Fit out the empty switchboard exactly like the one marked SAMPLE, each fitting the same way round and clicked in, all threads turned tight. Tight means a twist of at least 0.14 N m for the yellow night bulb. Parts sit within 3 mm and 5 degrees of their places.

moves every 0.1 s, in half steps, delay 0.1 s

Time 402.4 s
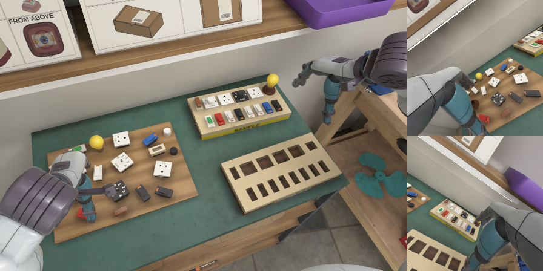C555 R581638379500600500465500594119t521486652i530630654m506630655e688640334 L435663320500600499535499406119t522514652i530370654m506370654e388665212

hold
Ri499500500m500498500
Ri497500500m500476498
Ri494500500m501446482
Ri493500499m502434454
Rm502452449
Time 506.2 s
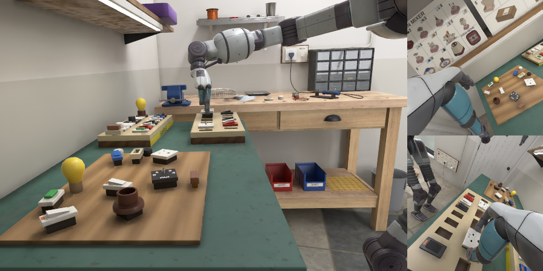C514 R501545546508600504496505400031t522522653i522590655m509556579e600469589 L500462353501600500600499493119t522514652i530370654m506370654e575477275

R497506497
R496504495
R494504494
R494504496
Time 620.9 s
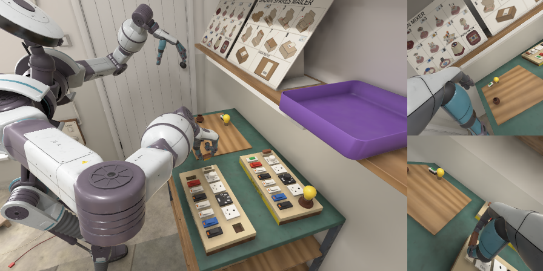C534 R499653441501600502590498543022t521528653i522585655m509556579e455580315 L452581557499600499404499471119t522514652i530370654m506370654e355596604

R504518486498508500500i502486497
R502508498t501513497
R500506500t501512498i502487497
R500504500498500500500i502488497
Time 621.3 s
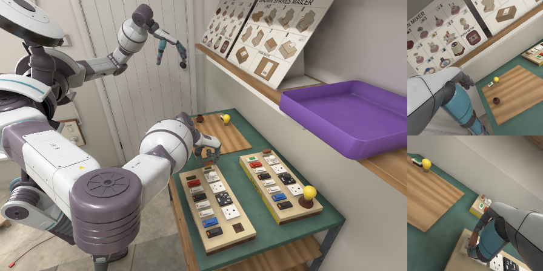C534 R501658434501600501595499532022t522528653i522585655m509556579e454581313 L452581557499600500404499471119t522514652i530370654m506370654e355596604

hold
R500500500t501513497
Rt502515497i502486497
R500500500502500502500t502517496i502484496
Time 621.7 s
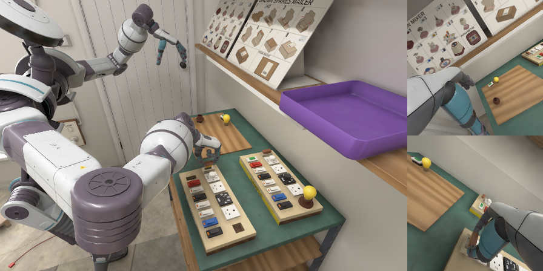C534 R501658434501600501595499532022t521528653i523585655m509556579e454582314 L452581557499600500404499471119t522514652i530370654m506370654e355596604

R498504498512500512500t501518496i502483495
R498508496521500523500
R500510494523500525500
R506510492520502518500t502521495i503480495
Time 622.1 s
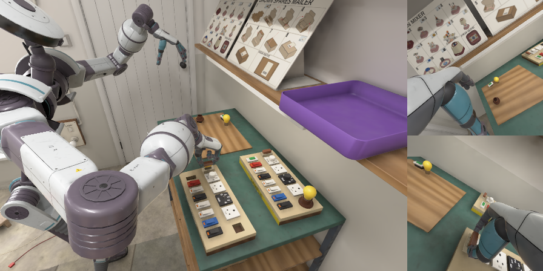C534 R500659434495600506595503532022t522528653i523585655m509556579e452582311 L452581557499600499404499471119t522514652i530370654m506370654e355596604

R506508496t503523494i504477494
R504508496504500502500
R504506498
R506506496t502521495i503478494
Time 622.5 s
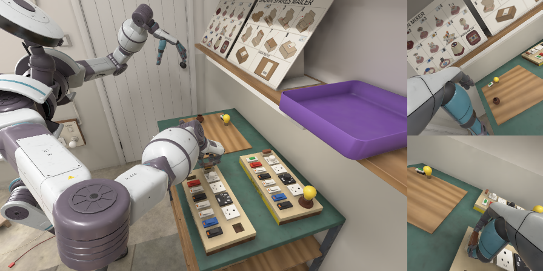C534 R501661434484597517594509532021t522529653i523585655m509556579e449584308 L452581557499600500404499471119t522514652i530370654m506370654e355596604

R506504496
R506502496t502520495i502479494
R500502502490500490500e512492512
R494504508479500479500t502519496i502480495
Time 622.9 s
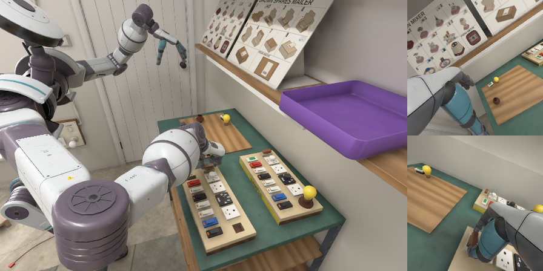C534 R502662433484597517594509532021t522528653i523585655m509556579e449584308 L452581557499600500404499471119t522514652i530370654m506370654e355596604

R492504510477500477500
R492502510480500482500t501521495
R494502506488500488500
R496504504t501519496i503481495
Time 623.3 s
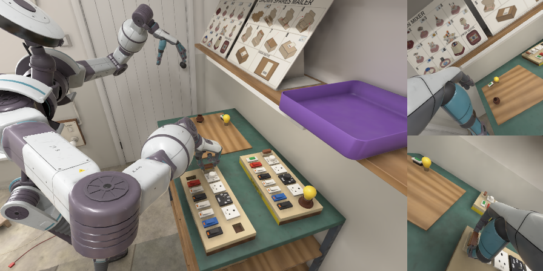C534 R501662434498600503595501532022t522528653i523584655m509556579e453583313 L452581557499600499404499471119t522514652i530370654m506370654e355596604

Ri503482495
Rt502518496
hold
hold
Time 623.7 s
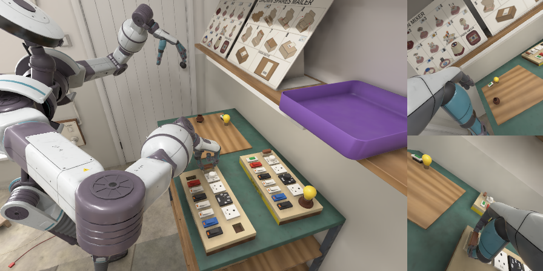C534 R500663434501600501595499532022t521528653i523584655m509556579e454584314 L452581557499600500404499471119t522514652i530370654m506370654e355596604

R498498500t501510498i501490498
Rt500501500i500499500
R500498500t500499500i500501500
R500496500
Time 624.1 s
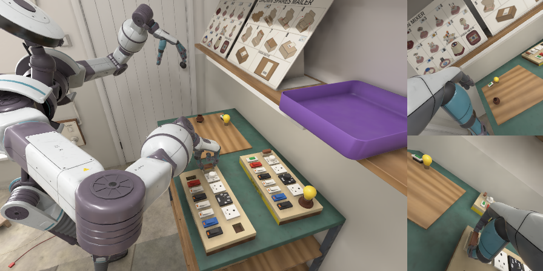C534 R500663434501600501595499532023t522527653i523585655m509556579e454584314 L452581557499600500404499471119t522514652i530370654m506370654e355596604

Rt500499500
R500494500t500499500i500501500
R500484500t500496500i499504500
R500472500t500492500i499510500m500499506
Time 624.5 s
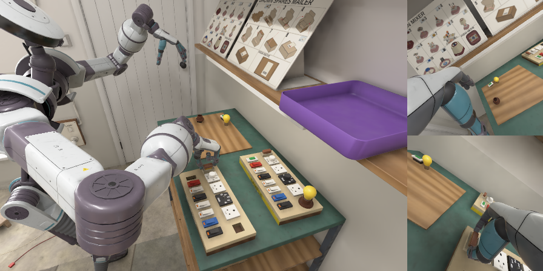C534 R500662434501600501595499532026t521525653i523587655m509556579e454584314 L452581557499600500404499471119t522514652i530370654m506370654e355596604

R498470500t500492500i499511499m500498509
R490478496t500495500i499507499m500498509
R468488489498500502500t500499500i500502500m500500507e490488488
R448496481m500500505e483494480
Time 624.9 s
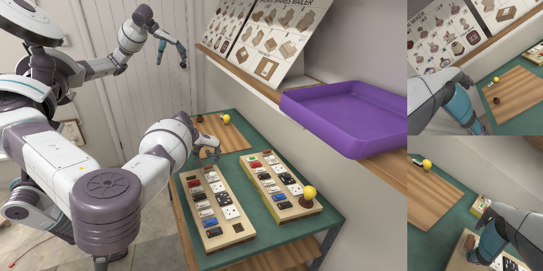C534 R499656434501600501595499532038t521518653i521598654m509554587e453582313 L452581557499600500404499471119t522514652i530370654m506370654e355596604

R452500483m500501504e483500478
R466508487e488502486
R484512496
R496518498
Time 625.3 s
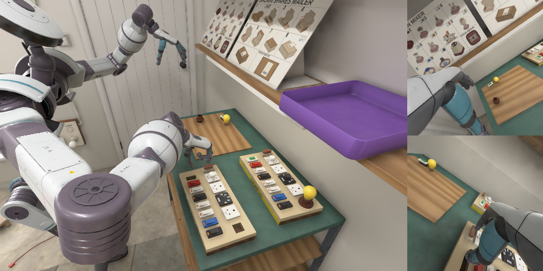C534 R490656431500600501595500532038t521518653i522597655m509555592e450581309 L452581557499600500404499471119t522514652i530370654m506370654e355596604

R500524500
R500524500
R500524500i500501500
R500526498
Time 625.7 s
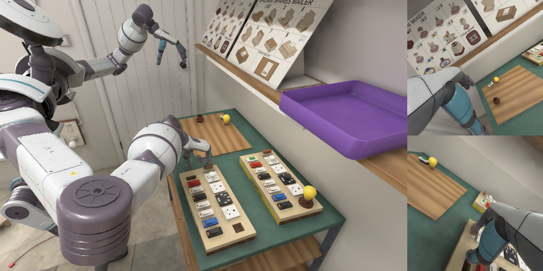C534 R490659431501600501595499532037t521518653i521596655m509555593e450582309 L452581557499600500404499471119t522514652i530370654m506370654e354596604

Ri500502500
hold
hold
Ri500502501
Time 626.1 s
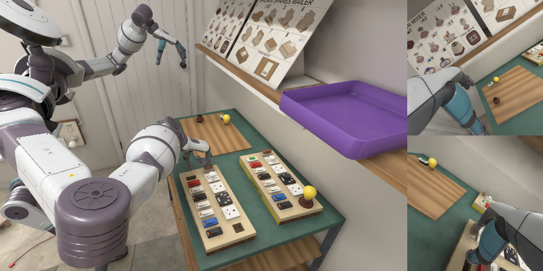C534 R490660431503600502595497532037t521518653i521597654m509555593e450583309 L452581557499600500404499471119t522514652i530370654m506370654e354596604

Rt500498500i500505501
R500514498t500495500i500509501
R500504500t500492500i501514501
R502494502496498506500i501515501
